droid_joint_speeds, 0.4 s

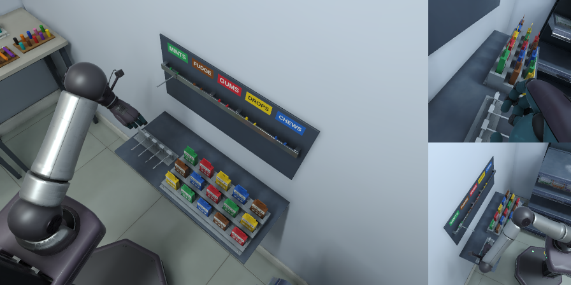R joints -3 59 33 87 109 -79 -1, 574 82 180, 35 -10 -93, -26 -97 0, 18, tips 17 24 106, 17 70 108, 6 43 74, -10 40 66, -21 39 59. Torso joints 792. Base. Camera 6 -471 1144, 52 20 -83, 42 -91 4

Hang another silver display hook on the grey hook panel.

[0.00, 0.48, -0.02, -0.51, 0.07, -0.01, -0.40, 0.81, 0.000, 0.000, 0.000, 0.000, 0.000, 0.000, 0.000, 0.000, 0.000, 0.000, 0.000, 0.000, 0.000, 0.000, 0.000, 0.000, 0.000, 0.000, 0.000]
